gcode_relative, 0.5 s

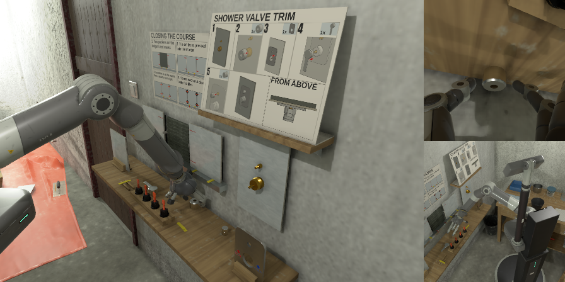R 565 559 41, 27 42 -87, -84 55 0, 68, tips 0 -47 176, 30 124 158, 0 44 178, -30 124 158. Base. Camera 665 -517 749, -2 93 -37, 100 2 0

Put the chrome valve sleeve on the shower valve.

G91 G1 X2.6 Y4.3 Z-8.6 A-0.1 B0.1 C0.0 S63.3
M100 (thumb) 0.0 4.2 -0.1
M100 (middle) 0.0 -4.3 0.0
